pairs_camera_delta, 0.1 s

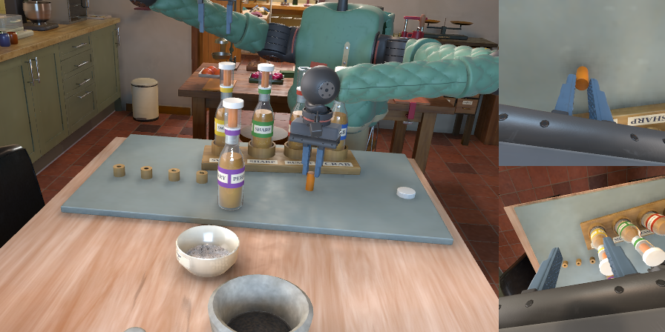R -92 -370 1271, -4 92 40, 100 5 -1, 60. L 150 11 1142, -4 92 40, -93 -18 33, 19. Base. Camera 1449, 4 -92 -40

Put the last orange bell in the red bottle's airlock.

R: position x=+0 y=+0 z=+0 | L: position x=+0 y=-1 z=+0 rotation rx=-0.1 ry=+0.0 rz=+0.1 grip=-7 | base forward=+0 left=+0 turn_left=+0.0
